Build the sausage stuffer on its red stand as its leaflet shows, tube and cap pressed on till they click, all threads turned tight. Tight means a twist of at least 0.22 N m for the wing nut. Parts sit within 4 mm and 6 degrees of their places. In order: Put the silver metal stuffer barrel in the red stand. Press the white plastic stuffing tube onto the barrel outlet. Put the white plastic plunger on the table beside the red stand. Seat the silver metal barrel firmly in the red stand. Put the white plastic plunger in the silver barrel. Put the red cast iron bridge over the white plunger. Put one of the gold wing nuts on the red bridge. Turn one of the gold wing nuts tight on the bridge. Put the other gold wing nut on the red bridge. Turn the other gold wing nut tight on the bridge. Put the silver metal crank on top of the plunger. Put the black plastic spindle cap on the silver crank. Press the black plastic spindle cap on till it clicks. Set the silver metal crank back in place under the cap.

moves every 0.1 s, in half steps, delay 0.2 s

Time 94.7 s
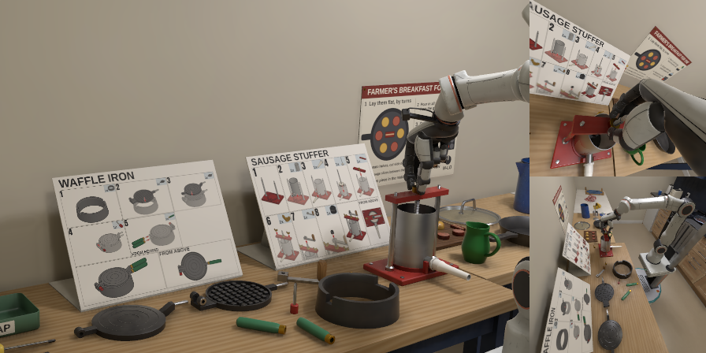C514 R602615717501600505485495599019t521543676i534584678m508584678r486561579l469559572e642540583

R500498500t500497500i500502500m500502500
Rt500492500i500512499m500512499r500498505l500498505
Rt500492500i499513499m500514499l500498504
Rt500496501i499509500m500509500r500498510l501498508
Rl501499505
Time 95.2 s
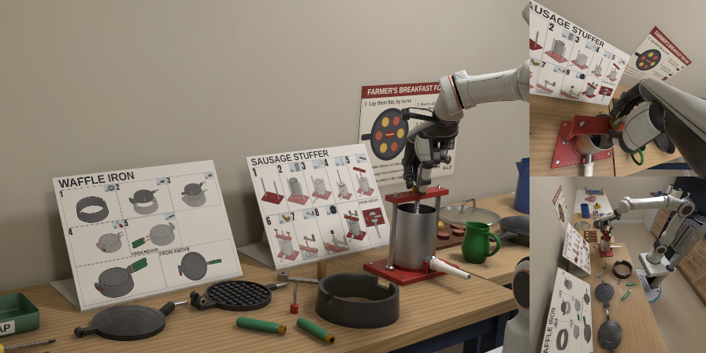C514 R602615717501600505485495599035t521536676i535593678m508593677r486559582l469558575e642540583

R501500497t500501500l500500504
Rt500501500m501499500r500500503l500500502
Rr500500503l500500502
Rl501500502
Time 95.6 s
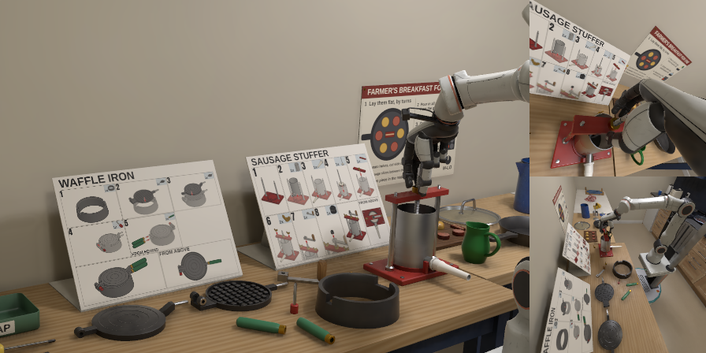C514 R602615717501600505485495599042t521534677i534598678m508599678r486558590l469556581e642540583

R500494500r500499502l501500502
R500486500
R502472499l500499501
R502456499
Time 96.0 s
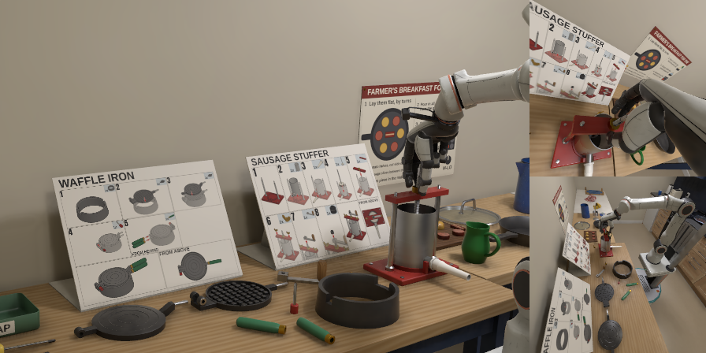C514 R602614717501600505485495599042t521535677i534598678m509598678r486557594l470556584e642540583

R502446499
R499444498
R499452498
R500466500
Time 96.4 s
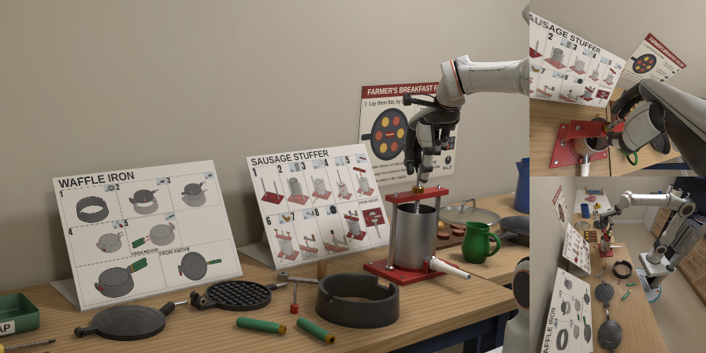C514 R602605717501600505485495599042t521535677i534598678m509598678r486557594l469555585e642540582

R500482500
hold
hold
R502500499
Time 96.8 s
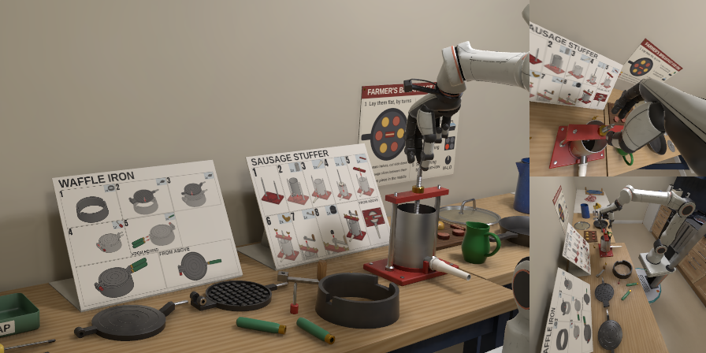C514 R602598717501600505485495599042t521535677i534598678m509598678r486557594l469555584e642540582

hold
Rt500499500i500502500m500499500
Rt500488502i498515503m499489495
Rt500472503i496527503m498469468
Rt500458499i491539499m499468446
Rt501468497i493532496m502482446
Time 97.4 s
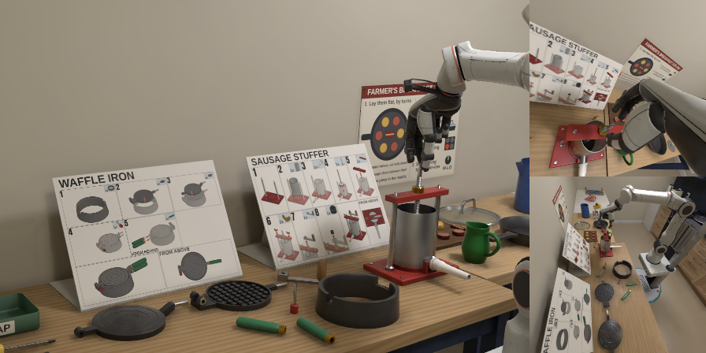C514 R602598717501600505485495599050t521527678i533609681m508589673r486557594l469555585e642540582

Rt500478496i492519495m501498467
Rm500499485
Ri498503499m500499493
hold
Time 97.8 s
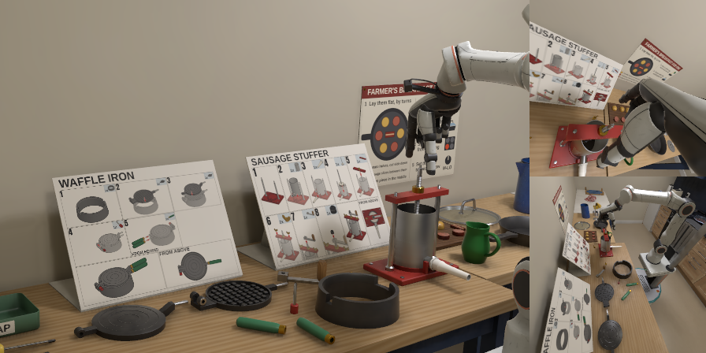C514 R602598717501600505485495599096t521487676i523646677m508564611r486557594l469555584e642540582

hold
hold
R497498497t500511502i499495502
R492500494500498500500t500516502i499489502
R483500489t500515501i500489502
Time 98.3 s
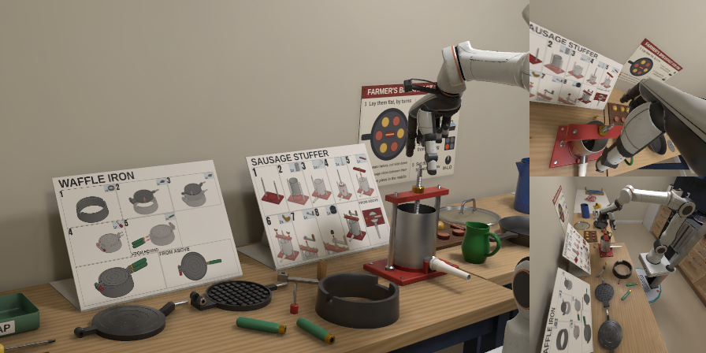C514 R602598717501600505485495599100t521484675i522648676m508562606r486557594l469555584e642540582

R475502483501496497500t500510500i500491500
R470504481503494497500t500509500i500497498
R468506481503494497500t500511500
R470508481503494497500t500510500i500496499
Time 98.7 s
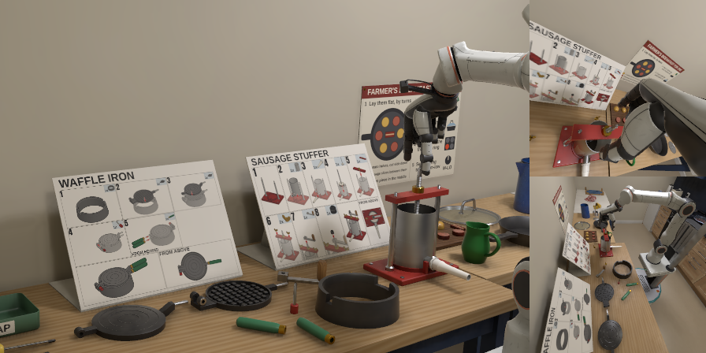C514 R599599715501600505483495598073t521502677i521633681m508562606r486557594l469555584e643540582

R469510479503494497500t500509500i500490500
R467512480503494497500t500508500i500490500
R471514483502492495500t500508500i500490500
R471516483502492495500t500508500i500490500
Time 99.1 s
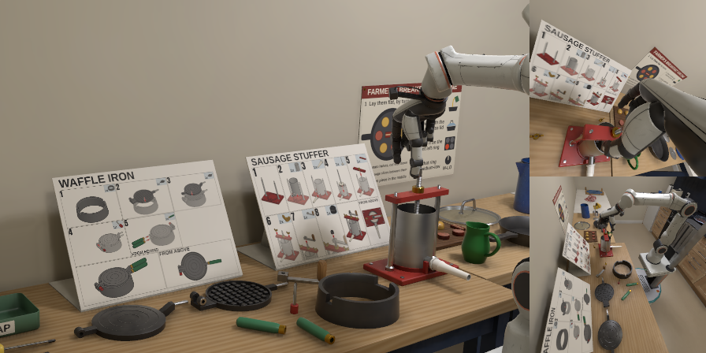C514 R592601711504600508478493597057t521515677i521625678m508562606r486557594l469555585e644541580

R473518482503492497500t500508500i500489500
R474520481503492497500t500509500i500488500
R475520483503492497500t500510500i500487500
R473522484502490495500t500510500i500487500
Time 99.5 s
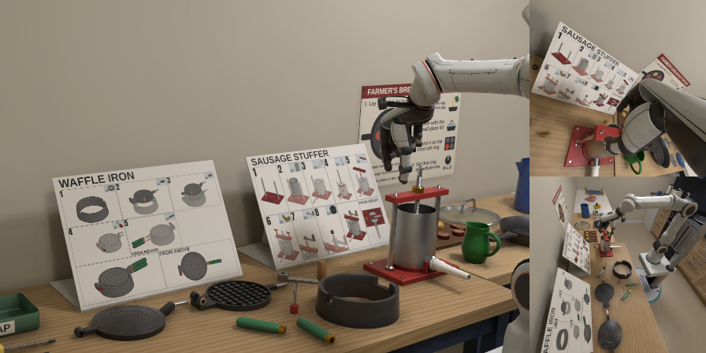C514 R585604708508599511472491596040t521525677i521612678m508562606r486557594l469555585e645541579

R474524486502490495500t500511499i500486499
R476526485504490494500t500512499i500487499
R478526485505492496500t500502499i500496499m500500499
R480526486505492496500t501508498i501491498m500500497r500501497l501501498
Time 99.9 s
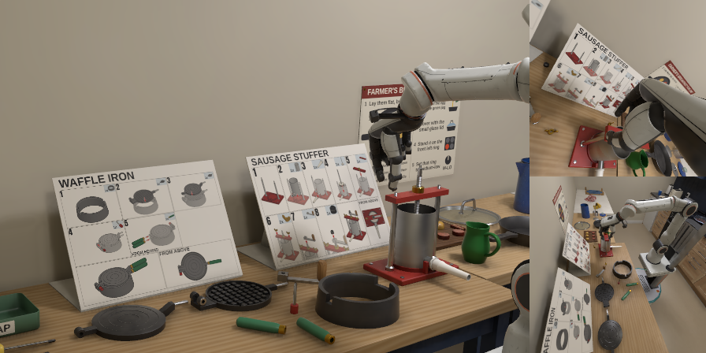C514 R579609704511598514466491593019t521538677i522595678m509562606r486557594l469555585e646541579

R480528486505490496500t500501500i500497500m500499500r499500500l501500500
R480530486502490495500i500499501m500500501r500500501
R481528488502490495500t499500501
R482530490504490494500t500503499i501496499m499500500r500500499
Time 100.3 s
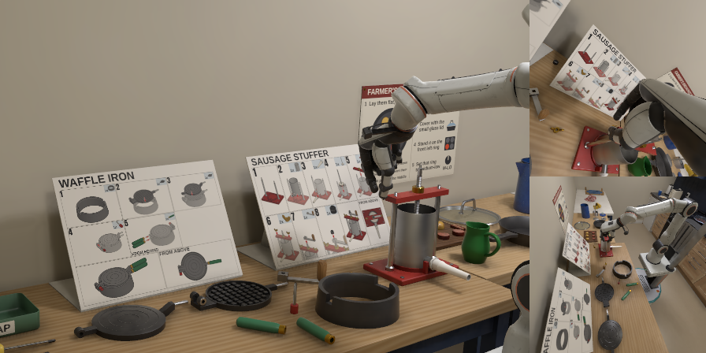C514 R574615702514597519459488590005t522546675i523585677m509562604r486557593l470556583e646541579

R483532489505490496500t501513497i502486496m500500496r500500496l500501497
R483532487505490496500t500501500i499499500m501500500r499500500l500501500
R485532488504492494500t500505499i500496499m501500498r500500499l500500499
R486532490502492495500t499494502i498508502m500500502r500500502l500499502
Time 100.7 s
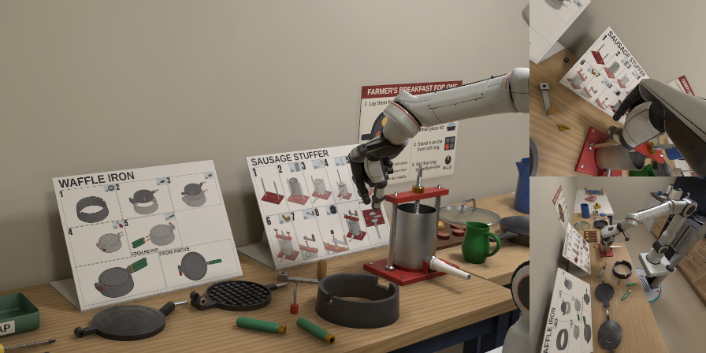C514 R570622699516596523452488587000t522550675i524580676m508562604r486557592l470556584e646541581

R487534492503490497500
R488534489505490496500
R488534489504492494500
R488534491504492494500
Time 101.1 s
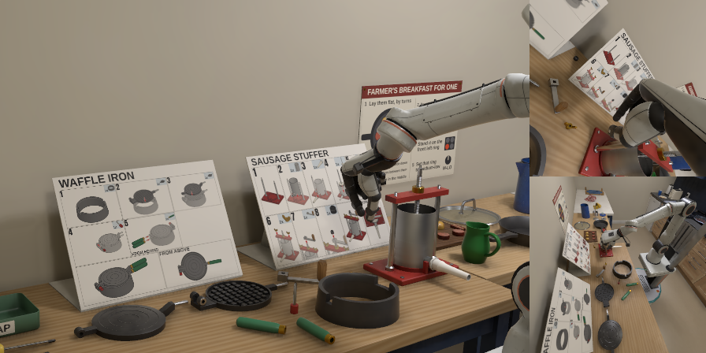C514 R566629697519595526445488583003t521548676i522584677m509562605r486557593l469555584e644540582

R489534493503492497500
R491534493503492497500
R491534493503492497500
R491536493503492497500
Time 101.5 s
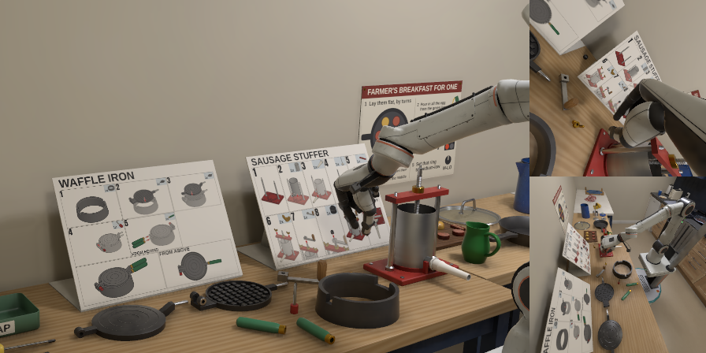C514 R563637696521593531440488579005t521547676i522585678m509562605r486557594l469555585e642540585

R492536494503492497500
R494536494503494497500
R494534496503494497500
R496534495503494497500
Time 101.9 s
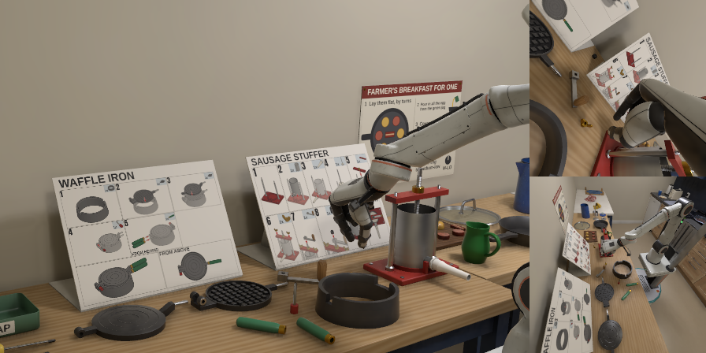C514 R561645694522591534435488575005t521547677i522585678m509562605r486557594l469555585e640540587

R497532497
R499530498502498499500
R499526498502498499500
R501520497
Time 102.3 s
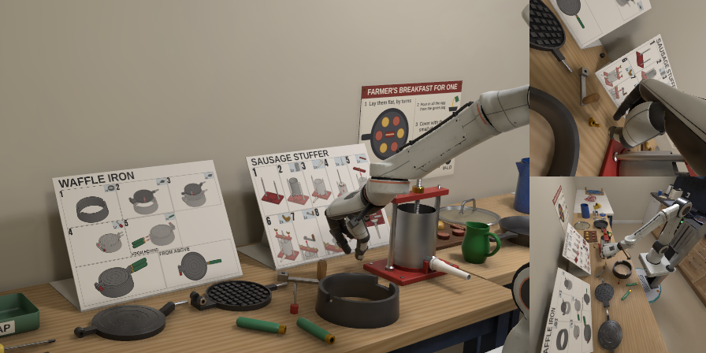C514 R560653694523590537432488572005t521547677i522585678m509562605r486557594l469555585e636541590

R502514499
R503508501
R502506499
R502502499
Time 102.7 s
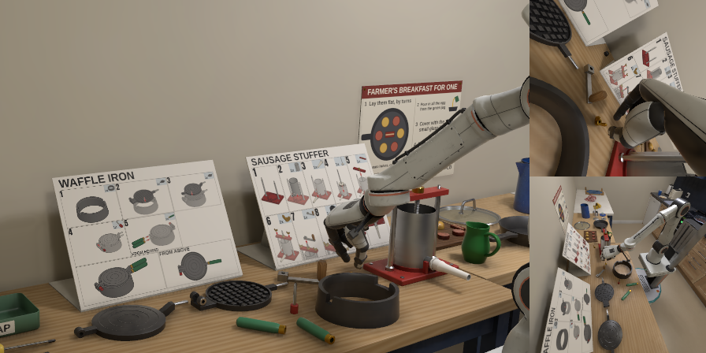C514 R560658693523590537431488571005t521547677i522585678m509562605r486557594l469555585e634541592

hold
hold
hold
R500508500500498500500
R500518500
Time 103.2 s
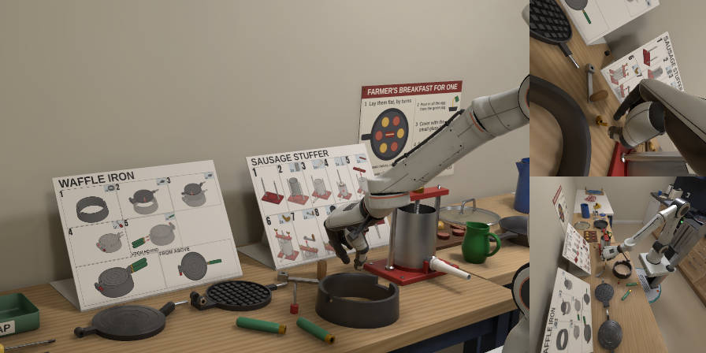C514 R560658694523590537431488571005t521547676i522585678m509562605r486557594l469555585e634541593

R501528502
R501530502
R502524499
R502514499502500499500
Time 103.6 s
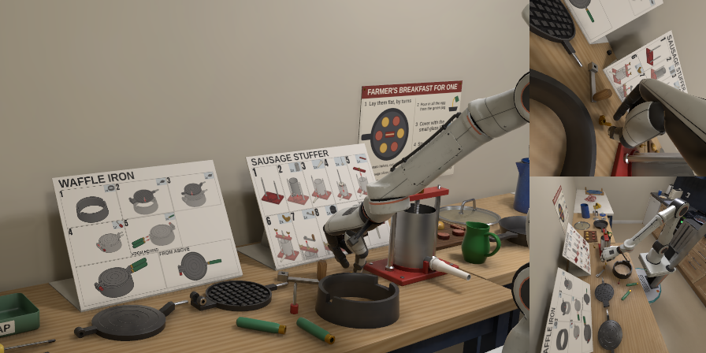C514 R559662694523590537430488571005t521547676i522585678m509562605r486557594l469555585e632541594

hold
hold
hold
Rt500505500i500497500
